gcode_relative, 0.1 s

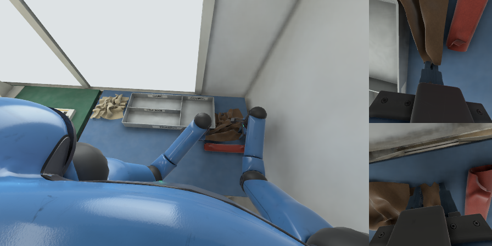R 559 -205 14, 0 0 -100, -97 -22 0, 35. L 448 42 55, 14 3 -99, -96 -23 -14, 3. Base. Camera 93 20 792, 49 15 -86, 29 -96 0

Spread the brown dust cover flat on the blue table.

T1 G91 G1 X1.4 Y0.5 Z0.0 A0.0 B0.0 C0.0 S32.3
T2 G91 G1 X0.0 Y0.0 Z0.0 A0.0 B0.0 C0.0 S1.4
